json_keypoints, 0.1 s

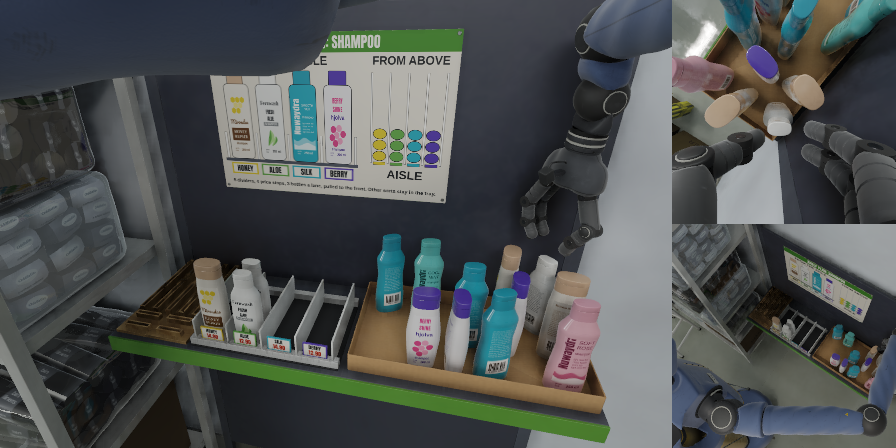R 824 -647 227, 7 6 -100, 81 58 9, 45, tips 0 -34 176, 15 33 178, -15 33 178. Base. Camera 59 -416 605, 87 23 -45, 24 -97 -2
{"arm": {"points": [815.7, -653.8, 346.8, 797.7, -665.9, 224.4, 850.0, -628.0, 230.1], "thumb": [0.0, -34.3, 176.0], "index": [15.2, 33.0, 177.8], "middle": [-15.2, 33.0, 178.0]}, "base": [0.0, 0.0, 0.000]}

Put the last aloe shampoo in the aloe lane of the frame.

{"arm": {"points": [814.2, -655.5, 327.8, 796.4, -669.0, 205.6, 848.2, -630.7, 210.9], "thumb": [0.0, -34.4, 176.0], "index": [15.2, 32.8, 177.8], "middle": [-15.2, 32.8, 178.0]}}
